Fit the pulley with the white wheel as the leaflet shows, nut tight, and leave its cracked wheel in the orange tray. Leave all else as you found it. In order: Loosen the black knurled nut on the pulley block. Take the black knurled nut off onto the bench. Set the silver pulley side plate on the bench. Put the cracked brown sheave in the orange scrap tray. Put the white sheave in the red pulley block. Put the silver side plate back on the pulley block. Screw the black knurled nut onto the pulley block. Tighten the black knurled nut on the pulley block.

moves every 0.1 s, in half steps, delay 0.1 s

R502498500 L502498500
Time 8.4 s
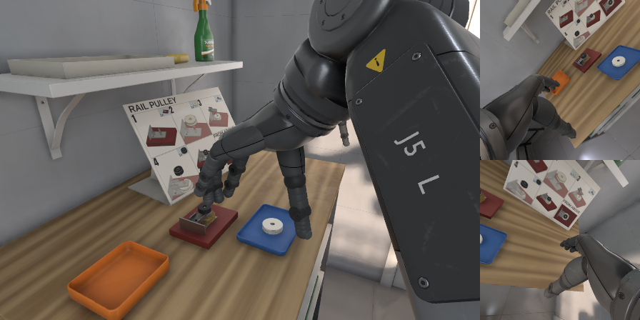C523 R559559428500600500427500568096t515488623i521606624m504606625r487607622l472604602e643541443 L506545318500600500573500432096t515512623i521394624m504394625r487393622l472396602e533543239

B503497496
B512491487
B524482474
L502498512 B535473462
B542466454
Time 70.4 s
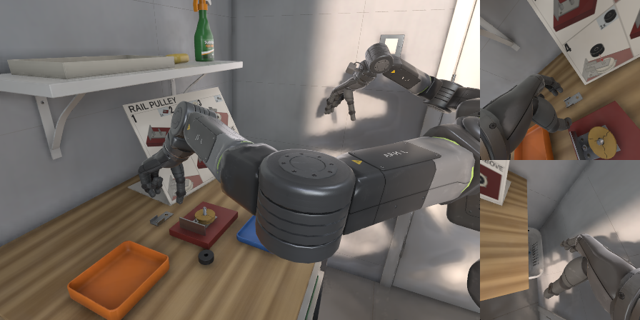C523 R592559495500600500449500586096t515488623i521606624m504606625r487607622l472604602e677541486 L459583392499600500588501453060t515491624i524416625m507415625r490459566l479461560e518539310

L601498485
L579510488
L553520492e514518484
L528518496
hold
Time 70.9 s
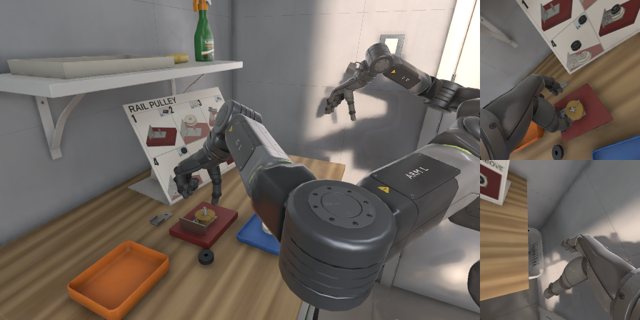C523 R592559495500600500449500586096t515488623i521606624m504606625r487607622l472604602e677541486 L478583389499600500588501453060t515491624i524416625m507415625r490459566l479461560e523544302

hold
hold
hold
L504522501
L504544501500498500500
L504554501
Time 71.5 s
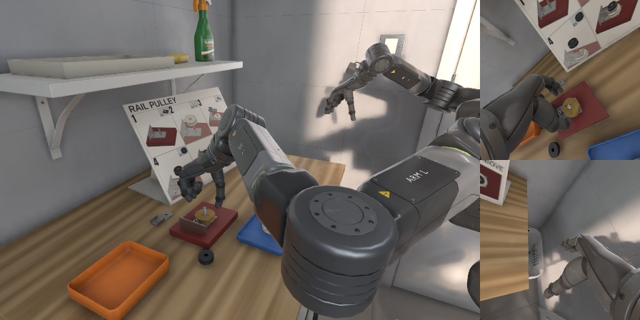C523 R592559495500600500449500586096t515488623i521606624m504606625r487607622l472604602e677541487 L480586389500600500588500453060t515491624i524416625m507415625r490459566l479461560e523545301

L504542499
L504522499
hold
hold
hold
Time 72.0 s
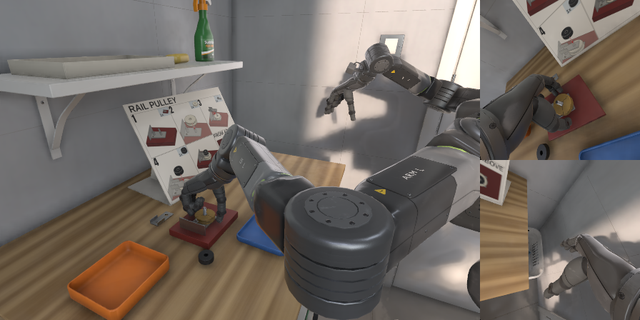C523 R592559495500600500449500586096t515488623i521606624m504606625r487607622l472604602e677541487 L480595389500600500589500454060t515491624i524416625m507415625r490459566l479461560e524545301

hold
Lt500495500i500503500m500503500
Lt500493500i500509500m500508500
Li500511500m500511500
Lt500495500i500505500m500505500
Lt500497501i500499500m500499500
Lt500497501
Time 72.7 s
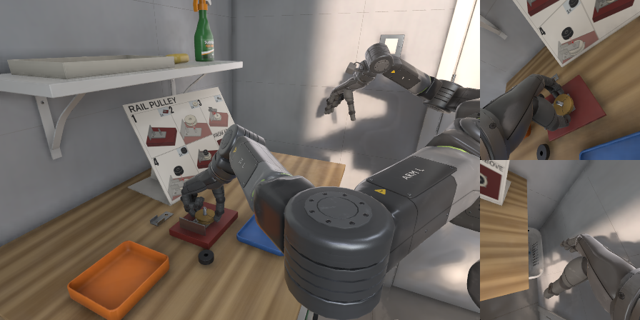C523 R592559495500600500449500586096t515488623i521606624m504606625r487607622l472604602e677541487 L480595389500600500589500454046t515484624i524423625m507422625r490459566l479461560e524545301

Lt500499500i500502500m500503500
Lt501494499i500506500m500506499r500500498l500499498
Lt501489498i499508499m500509498r500500497l501500497
Lt501487498i499508499l501500497
Lt501486498i499508499m500509498r500500497l501499497
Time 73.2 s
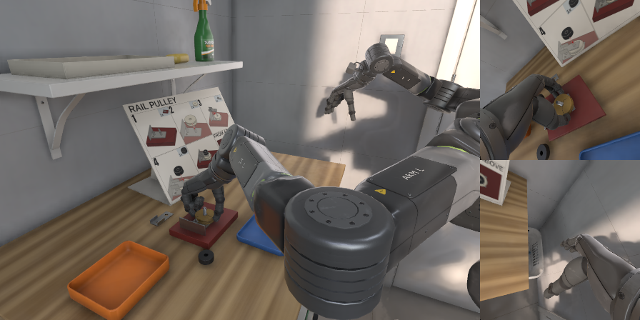C523 R592559495500600500449500586096t515488623i521606624m504606625r487607622l472604602e677541487 L480595389500600500589500454044t515482624i524423625m507422625r490459564l479461558e524545301

Lr500500497l501500497
Lt501487498l500500498
Li499508499r499500497l500500498
hold
Lr500499497l500499498
L502488500
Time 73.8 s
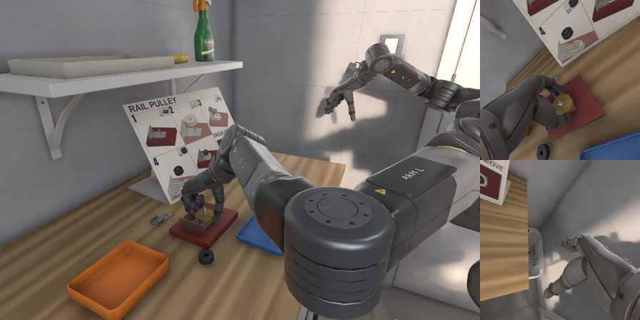C523 R592559495500600500449500586096t515488623i521606624m504606625r487607622l472604602e677541487 L480595389500600500589500454043t515481624i524424625m507423625r490460559l479460553e524545301

L502470500
L502450500r500499498l500499499
L504440499
L492444485
L470458462r499499499l500499499e512516488
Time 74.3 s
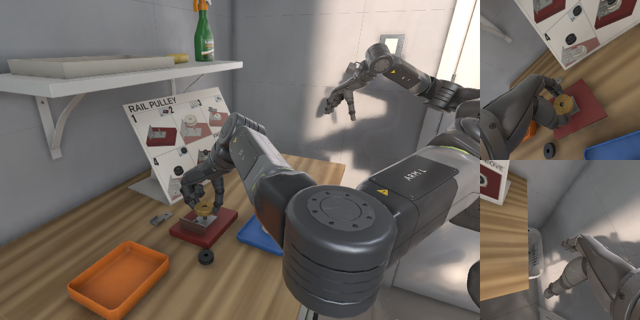C523 R592559495500600500449500586096t515488623i521606624m504606625r487607622l472604602e677541487 L480588389500600500589500454043t515482624i524424625m507423625r490458556l478459552e523545301

L448472437
L438484420
L433494413500494500500
L430500411500484500500
L431508413500468500500e512512488
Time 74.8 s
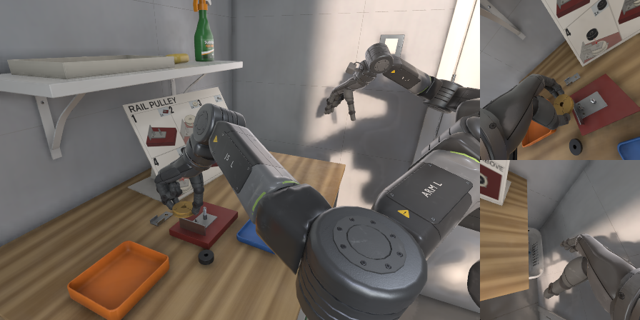C523 R592559495500600500449500586096t515488623i521606624m504606625r487607622l472604602e677541486 L467582373500600500590500456043t515482624i524424625m507423625r490457556l478458551e529550295

L433518415498450502500e505508495
L435526417498436502500e498500502
L435530417498426502500e491494509
L441526426500430502500
L452520438500440502500
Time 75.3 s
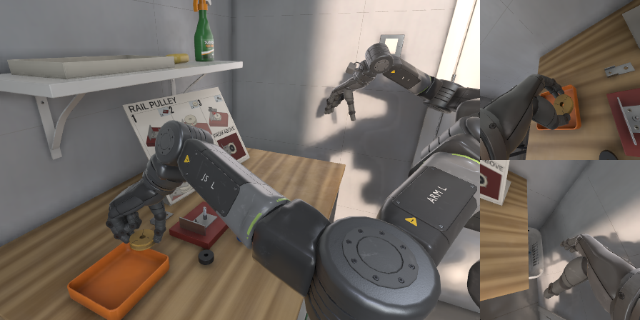C523 R592559495500600500449500586096t515488623i521606624m504606625r487607622l472604602e677541486 L452587355500600500600500494043t515482624i524424625m507423625r490457556l478458551e529550295

L470512462498460502500
L487504482
hold
hold
L502496500500500500500
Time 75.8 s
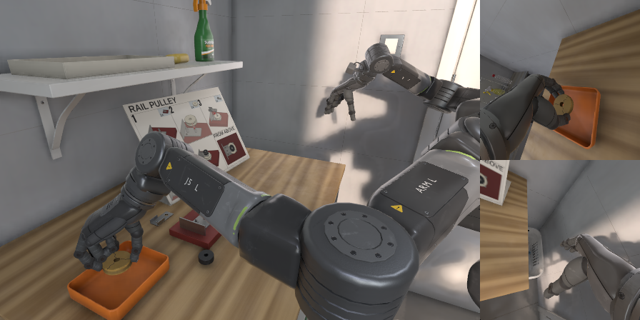C523 R592559495500600500449500586096t515488623i521606624m504606625r487607622l472604602e677541486 L444590346500600499597501523043t515482624i524424625m507423625r490457556l478458551e527548297

hold
hold
hold
L510518502
L517538504
L514548502
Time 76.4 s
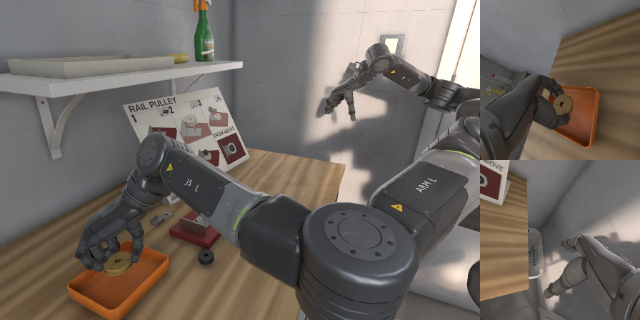C523 R592559495500600500449500586096t515488623i521606624m504606625r487607622l472604602e677541486 L445592347500600499597500523043t515482624i524424625m507423625r490457556l478458551e526548297

L508538499
L504522499
hold
hold
L502498500
